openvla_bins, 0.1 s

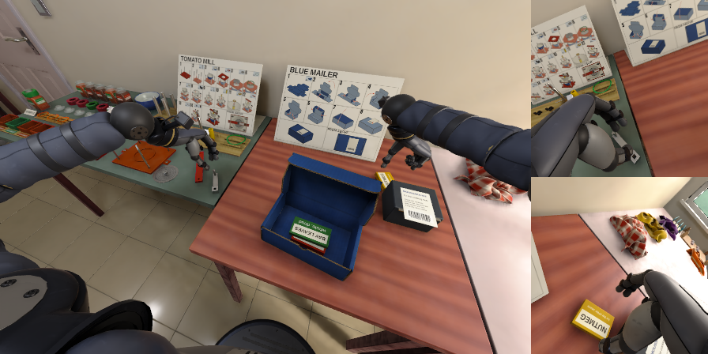R 431 -40 631, 0 69 73, 100 1 0, 76, tips 15 1 125, 24 92 126, 7 92 126, -10 40 66, -21 39 59. L -165 -47 576, 30 71 64, -24 71 -67, 28, tips 15 -25 124, 24 -68 125, 6 -68 125, -10 -40 66, -21 -39 60. Base. Camera 524, 0 -69 -73

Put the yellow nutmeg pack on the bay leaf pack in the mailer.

127 137 138 128 129 129 200 128 128 128 128 128 128 128 128 128 128 128 128 128 128 128 128 128 128 128 128 128 74 128 128 128 128 128 128 128 128 128 128 128 128 128 128 128 128 128 128
